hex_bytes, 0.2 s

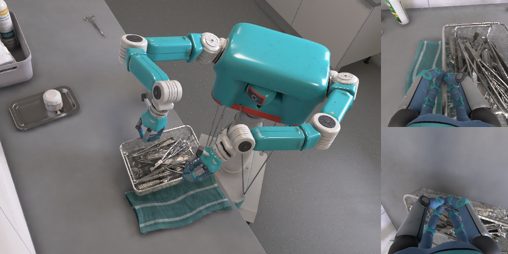R -11 1034 708, -25 96 -15, 93 20 -30, 3, tips 0 -9 122, 6 0 123, 0 8 122, -6 0 122. L 124 1030 573, -72 63 -30, -68 -55 48, 0, tips 0 1 120, 7 0 121, 0 -10 125, -5 0 122. Camera 2030, 11 80 59, 99 -13 0

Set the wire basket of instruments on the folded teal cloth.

6EA90B8028177F680DFFF8008008008008008008008008008008008009096E67E87F1805817FFF800800800800800800800800800800800800
